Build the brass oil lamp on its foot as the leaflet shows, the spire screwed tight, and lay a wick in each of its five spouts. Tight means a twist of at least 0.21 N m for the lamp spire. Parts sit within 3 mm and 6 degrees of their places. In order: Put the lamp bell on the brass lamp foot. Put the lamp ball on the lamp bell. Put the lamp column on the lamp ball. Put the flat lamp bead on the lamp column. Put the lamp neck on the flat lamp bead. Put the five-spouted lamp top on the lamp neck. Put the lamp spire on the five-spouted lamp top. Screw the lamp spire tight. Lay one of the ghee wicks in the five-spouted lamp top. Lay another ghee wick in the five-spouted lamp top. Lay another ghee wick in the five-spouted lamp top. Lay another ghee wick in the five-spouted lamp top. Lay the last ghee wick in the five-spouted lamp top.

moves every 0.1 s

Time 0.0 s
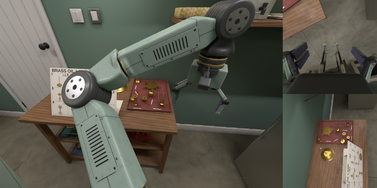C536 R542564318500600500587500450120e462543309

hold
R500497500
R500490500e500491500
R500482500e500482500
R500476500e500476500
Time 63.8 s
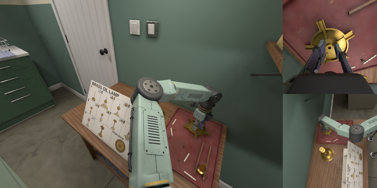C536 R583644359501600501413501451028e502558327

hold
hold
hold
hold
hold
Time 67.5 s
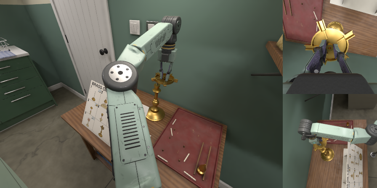C536 R528573390501600500409501541020e483540317

R477500512
R482502510
R488504507
R495505503
R498506501
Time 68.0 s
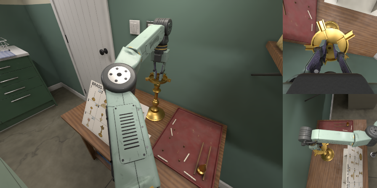C536 R522575394501600500409501541020e482542318

R500506500
R500506500
hold
R500500499
hold
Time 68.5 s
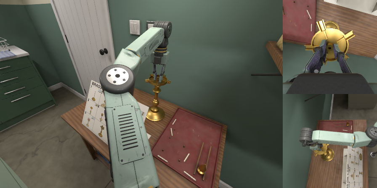C536 R521578394501600500409501541020e480543318

hold
R500507500
R500514500
R500515500
R501512499500500500514
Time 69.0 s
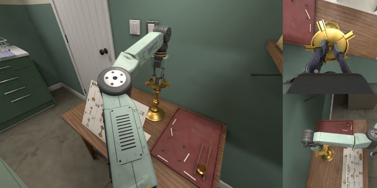C536 R521582394501600500409501541020e478545318

R500505499500500500511
R500501500
hold
hold
R500501500
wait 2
R500488500
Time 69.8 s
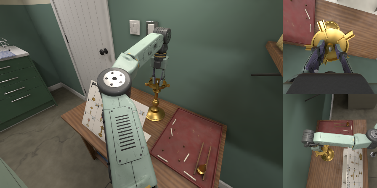C536 R521584394501600500409500541032e478546318

R501476497
R506466487500497500500
R511468476500493500512
R517485465500490500500
R519507458500489500500
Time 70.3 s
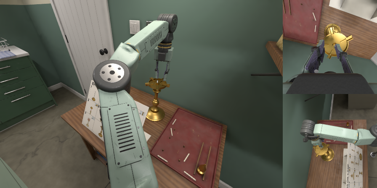C536 R526571386501600501406500533035e477538314

R520521456499489500500
R520525457499489500500
R520527457499489500500e480511496
R519527457499488499500e482514498
R519528457499488499500e486510497
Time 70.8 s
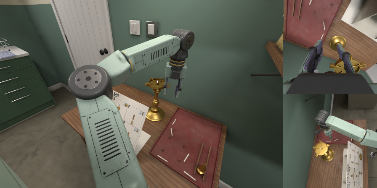C536 R536584363500600501401500513044e465541309

R520527458499489499500e490511500
R520526458499489499500e493516504
R520526458499489500500e496513504
R519527458499489500500
R520527456499488500500e501510506
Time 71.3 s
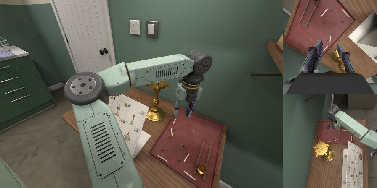C536 R546597340500600501400500493044e461545310

R520527457499488499500e504517510
R521527458499489499500e507513510
R520527457499489500500e511504508
R519526458499489500500
R519526457499489500500
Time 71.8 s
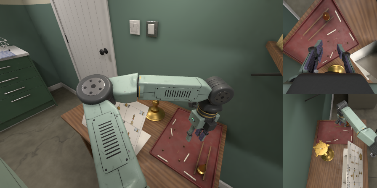C536 R556610320500600501403500475044e466549314

R519525459499489499500
R517523463500490499500e521512514
R514519470500492500500e519520516
R510512480499495500500
R506507488499497500500
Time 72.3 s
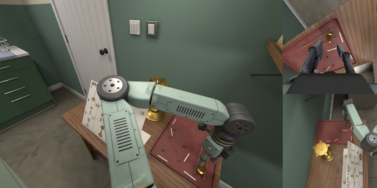C536 R564622301500600500409500458044e477553320

R502503495
hold
R500500500
hold
hold
R500510500
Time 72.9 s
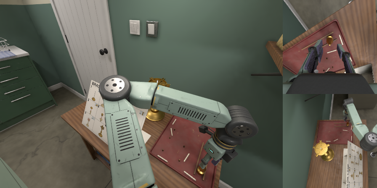C536 R565623300500600500410500457044e478553321

R500521501
R500530501
R500531501
R500530500501499499500
R500526500
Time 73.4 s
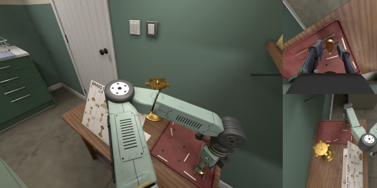C536 R565637300500600500410500457044e479559323

R500519500
R500511500
R500505500
hold
hold
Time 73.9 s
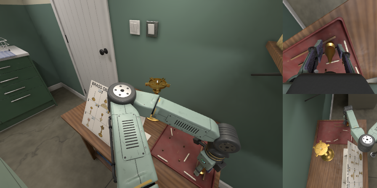C536 R565643300501600500410501456044e480561324

R500500500500500500460
R500500500500500500460
R500500500500500500460
R500500500500500500461
hold
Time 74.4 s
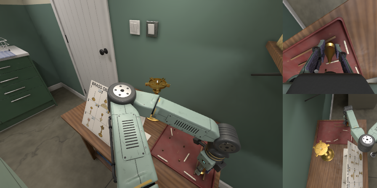C536 R565643300501600500410501456028e480561324

hold
hold
hold
hold
hold
R500486501
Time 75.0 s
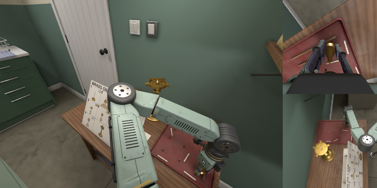C536 R565642300501600500410501456028e480561324

R499470503
R496456509500497500500e488482491
R493450516500494500500e484482489
R490449524499491500500
R489452529499489501500
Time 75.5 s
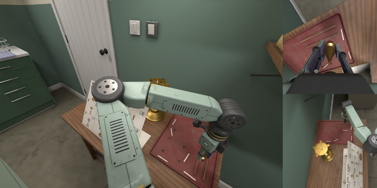C536 R562622306501600500413501450028e473553319

R488454532500488501500
R487454532501488501500
R487455532500488500500
R487454533500487500500
R487454534500487500500e496486490
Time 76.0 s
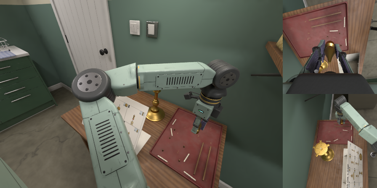C536 R555595325501600500428501430028e466543312

R486456534500487501500
R485458536500486501500
R484461539501485501500
R484467543501484500500
R482471547501483500500
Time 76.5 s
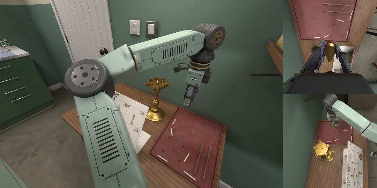C536 R547575345501600500450500414028e467536308

R480477550501482500500
R480483550501481500500
R479489552501480501500
R479495553501480501500
R479500555501480501500
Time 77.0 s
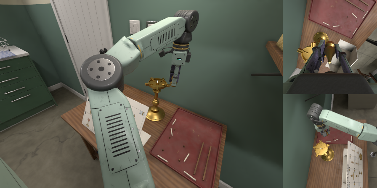C536 R536568372500600499482500402028e474534310

R479505553501480500500
R481507547501482500500
R484507541501484501500
R490506529502489501500
R494504517502494501500
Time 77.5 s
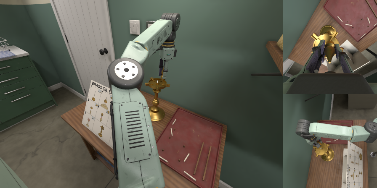C536 R528570391500600499508499400028e486538317

R497501507
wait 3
R500500500
hold
hold
R491501502
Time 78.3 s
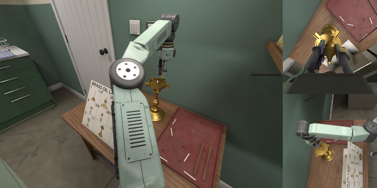C536 R528571393500600501510501400028e487538317

R483502503
R482505503
R489506502
R496507500
R498508500
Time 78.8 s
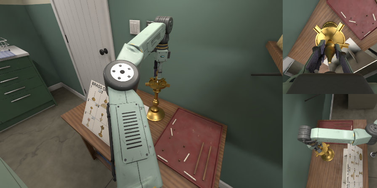C536 R521574394500600501510501400028e483540317

R499507500
R500506500
R501504500
hold
hold
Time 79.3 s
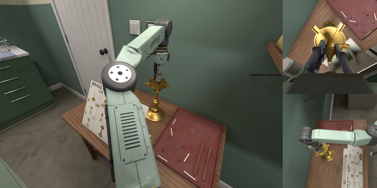C536 R521576394500600500510500400028e482541317

R500501501500522500500
R500501501500544500500
R500501501500553500500
R500501501500554500500
R500501501500555500500
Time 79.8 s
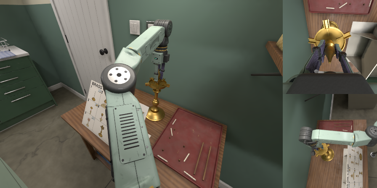C536 R521576394500600500437500423028e481542318

R500501501500555500500
R500501501500556500500
R500501500500555500500
R500501500500555500500
R500501501499555500500
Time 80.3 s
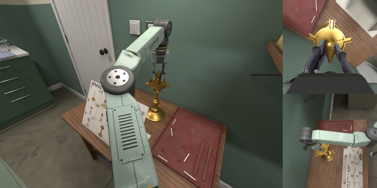C536 R521576394500600500401500511028e481544319

R500501501500555500500
R500501500500555500500
R500501500500556500500
R500501500500556500500
R500501500500555500500
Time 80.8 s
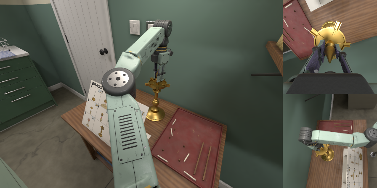C536 R521576394500600500456500590028e481546320

R500501501500555500500
R500501501500554500500
R500501501500554500500
R500501501500554500500
R500501501500555500500
